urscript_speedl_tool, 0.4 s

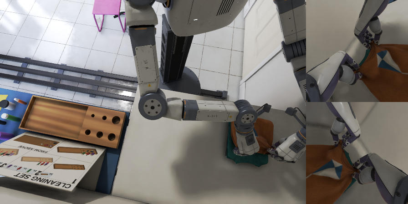R 369 797 50, 4 100 -8, 41 -9 -91, 0, tips 20 39 124, 31 56 126, 4 48 126, -12 46 122, -28 49 109. L 486 795 32, -5 100 -7, 67 9 74, 1, tips 16 -32 124, 21 -49 125, 2 -47 126, -13 -47 122, -28 -49 109. Base. Camera 893, -2 95 30, 100 2 0

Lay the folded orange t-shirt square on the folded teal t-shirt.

speedl(in_tool([-0.015, 0.013, 0.035, 0.00, 0.00, 0.00]), a=5) # right
rq_move(254) # right
set_thumb([0.000, 0.000, 0.000]) # right
set_index([0.000, 0.000, 0.000]) # right
set_middle([0.000, 0.000, 0.000]) # right
set_ring([0.000, 0.000, 0.000]) # right
set_little([0.000, 0.000, 0.000]) # right
speedl(in_tool([-0.008, -0.018, 0.035, 0.00, 0.00, 0.00]), a=5) # left
rq_move(255) # left
set_thumb([0.000, 0.000, 0.000]) # left
set_index([0.000, 0.000, 0.000]) # left
set_middle([0.000, 0.000, 0.000]) # left
set_ring([0.000, 0.000, 0.000]) # left
set_little([0.000, 0.000, 0.000]) # left
set_base([0.000, 0.000, 0.000])
